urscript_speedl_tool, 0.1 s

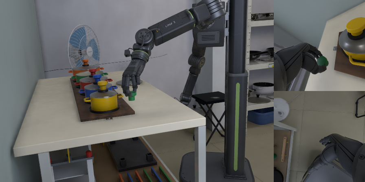R 249 736 1942, -43 63 -64, 7 73 68, 81, tips 13 -10 103, 18 89 104, 3 90 105, -11 90 102, -24 88 86. L -34 237 961, 0 100 -1, 50 1 86, 28, tips 13 -18 104, 20 -59 106, 5 -58 106, -8 -35 48, -18 -35 43. Base. Camera 1177, -1 24 97, 100 6 0

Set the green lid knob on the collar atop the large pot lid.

speedl(in_tool([0.000, 0.000, 0.000, 0.00, 0.00, 0.00]), a=5) # right
rq_move(0) # right
set_thumb([0.000, 0.000, 0.000]) # right
set_index([0.000, 0.000, 0.000]) # right
set_middle([0.000, 0.000, 0.000]) # right
set_ring([0.000, 0.000, 0.000]) # right
set_little([0.000, 0.000, 0.000]) # right
speedl(in_tool([0.139, 0.177, -0.049, 0.00, 0.01, 0.37]), a=5) # left
rq_move(214) # left
set_thumb([0.000, 0.000, 0.000]) # left
set_index([0.000, 0.000, 0.000]) # left
set_middle([0.000, 0.000, 0.000]) # left
set_ring([0.000, 0.000, 0.000]) # left
set_little([0.000, 0.000, 0.000]) # left
set_base([0.000, 0.000, 0.00])
